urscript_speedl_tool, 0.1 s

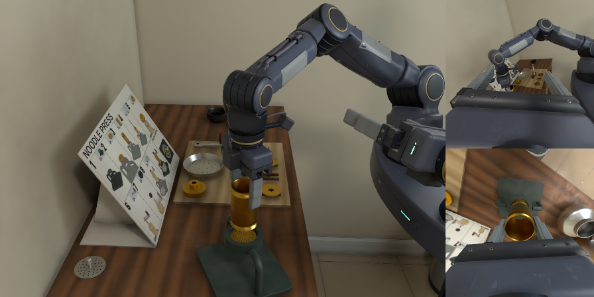R 44 509 707, 0 100 1, 51 0 -86, 58. L 233 273 552, -39 7 92, 88 31 35, 110. Base. Camera 731, 0 50 87, 100 0 0

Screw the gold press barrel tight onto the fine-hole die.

speedl(in_tool([0.001, 0.004, -0.005, -0.01, 0.03, -0.03]), a=5) # right
rq_move(148) # right
speedl(in_tool([0.000, 0.000, 0.000, 0.00, 0.00, 0.00]), a=5) # left
rq_move(0) # left
set_base([0.000, 0.000, 0.00])
